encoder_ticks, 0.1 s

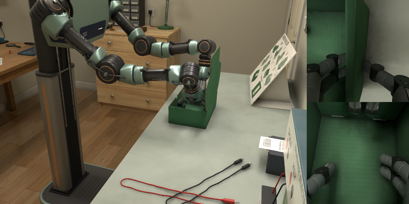R joints 43 -8 54 24 -93 0, 623 -42 22, 1 51 -86, 99 10 7, 70, tips 0 -45 145, 12 42 146, -12 44 147. L joints 45 -11 56 7 -99 -81, 625 75 33, 0 -26 -97, 0 97 -26, 17, tips 0 15 143, 12 -19 146, -12 -19 146. Torso joints 732. Base. Camera 873 -1244 601, -31 86 -41, 94 34 0
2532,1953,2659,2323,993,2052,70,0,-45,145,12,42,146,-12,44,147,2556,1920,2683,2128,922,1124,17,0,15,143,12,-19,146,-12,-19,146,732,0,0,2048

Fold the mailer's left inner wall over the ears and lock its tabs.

2526,1955,2644,2321,1010,2041,73,0,-45,146,12,43,146,-12,46,147,2561,1922,2671,2131,927,1124,0,0,4,140,12,-7,142,-12,-7,142,731,0,0,2048
